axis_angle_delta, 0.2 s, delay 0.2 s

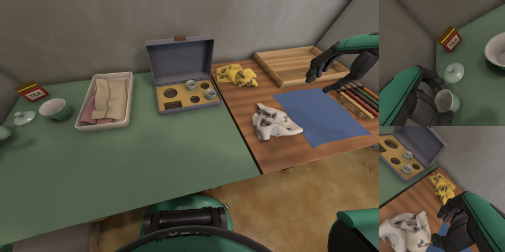R 433 -372 208, 0 0 -100, 93 37 0, 30, tips 15 24 124, 21 69 126, 4 70 125, -13 70 121, -28 72 109. L 428 608 69, 0 0 -100, -87 -49 0, 38, tips 15 -18 124, 24 -71 125, 6 -72 125, -10 -41 57, -21 -40 52. Base. Head -4 44. Camera 181 -6 423, 53 -5 -85, -7 -100 2

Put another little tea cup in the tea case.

right position: 0.0 0.0 0.0; gripper: 3.0; index: 0.0 0.0 0.0; middle: 0.0 0.0 0.0; little: 0.0 0.0 0.0
left position: 0.7 -3.7 4.1; rotation: 0.01 -0.02 -1.00 4.3; gripper: 2.3; thumb: 0.1 -1.0 -0.1; index: -0.1 0.5 -0.1; middle: 0.0 0.6 -0.2; ring: -0.1 -0.1 -0.1; little: 0.0 -0.1 -0.1
base: 0.0 0.0 0.0
head: 0.2 -0.1
